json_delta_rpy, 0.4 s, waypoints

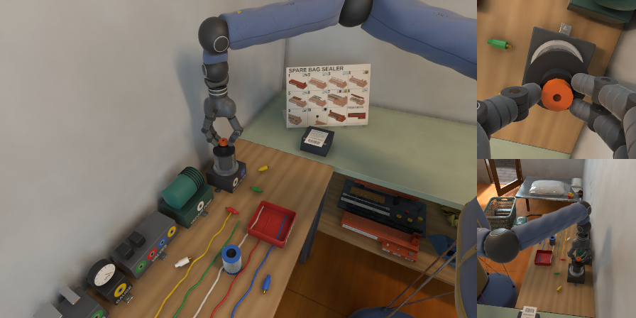R 884 -25 202, 0 0 -100, 96 29 0, 30, tips 0 -27 176, 15 25 178, -15 25 178. Camera 399 528 725, 46 -61 -64, -82 -57 -5

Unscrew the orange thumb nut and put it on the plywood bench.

{"arm": {"position": {"x": 0.1, "y": -0.5, "z": 0.1}, "rotation": {"roll": 0.1, "pitch": 0.1, "yaw": -7.3}, "grip": 0.15, "thumb": {"thumb_x": 0.0, "thumb_y": -0.4, "thumb_z": 0.2}, "index": {"index_x": 0.0, "index_y": -1.6, "index_z": 0.3}, "middle": {"middle_x": 0.0, "middle_y": -8.1, "middle_z": 0.0}}}
